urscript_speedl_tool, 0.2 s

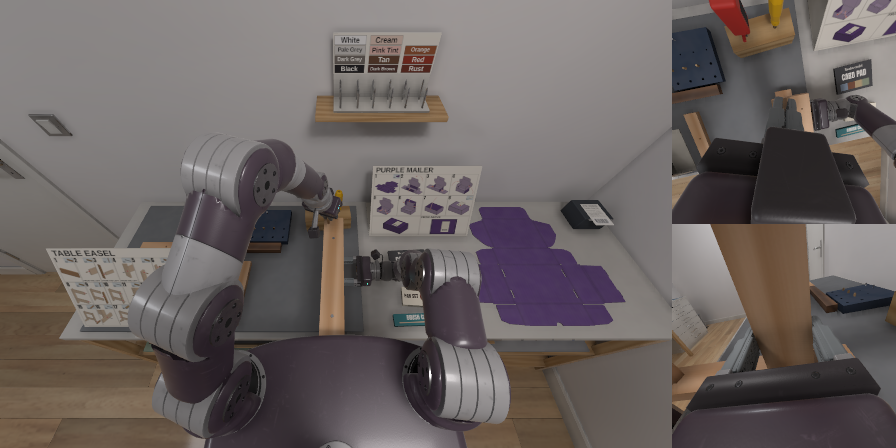R -2 820 410, -100 1 1, 1 1 100, 70. L -22 611 493, 15 92 36, 93 -1 -36, 6. Base. Head -1 53. Camera 922, 0 80 60, 100 0 0

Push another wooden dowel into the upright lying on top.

speedl(in_tool([0.000, 0.000, 0.000, 0.00, 0.00, 0.00]), a=5) # right
rq_move(92) # right
speedl(in_tool([0.005, -0.001, -0.025, 0.00, 0.00, 0.00]), a=5) # left
rq_move(255) # left
set_base([0.000, 0.000, 0.00])
set_head([0.00, 0.00])
